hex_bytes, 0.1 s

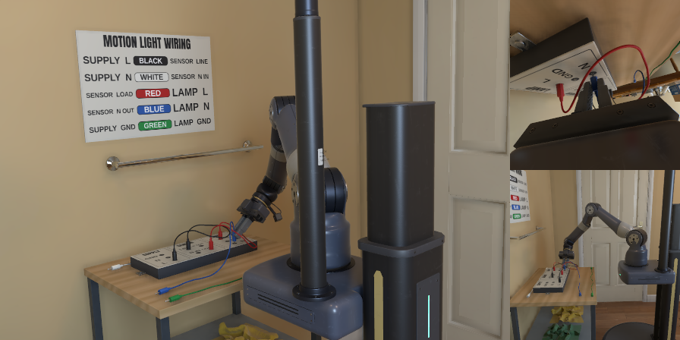R -81 452 1645, -61 67 -42, 56 0 -83, 13. Base. Camera 516, -1 15 99, 100 4 0

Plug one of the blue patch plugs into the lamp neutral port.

82A7FE81B800800800FF0800800800
